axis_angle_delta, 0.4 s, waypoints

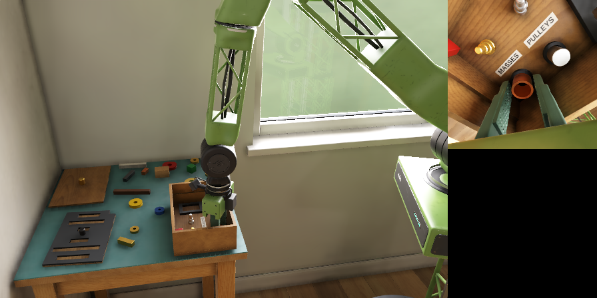R 675 162 20, 0 0 -100, -15 -99 0, 36. Base. Camera 494 939 681, 19 -87 -45, -98 -21 0

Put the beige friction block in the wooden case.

position: 0.8 -0.8 3.8
base: 0.0 0.0 0.0
